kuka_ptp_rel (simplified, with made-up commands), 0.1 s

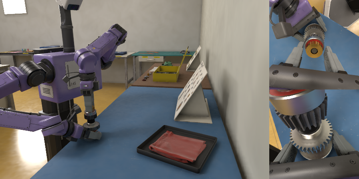R joints 153 102 1 128 -41 -52 115, 363 -174 21, 11 86 -50, 99 -12 1, 83. L joints 131 -16 68 80 -18 -83 140, 364 -173 148, 0 0 -100, -60 80 0, 52. Torso joints 706. Base. Camera 1025 -782 466, -55 79 -27, 83 56 -2

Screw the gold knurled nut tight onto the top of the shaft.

R: PTP_REL {A1 0.08, A2 0.01, A3 -0.07, A4 -0.03, A5 0.01, A6 -0.02, A7 0.00}
R: GRIP(73.0)
L: PTP_REL {A1 -0.03, A2 -0.02, A3 -0.01, A4 -0.05, A5 0.00, A6 -0.03, A7 -0.08}
L: GRIP(12.1)
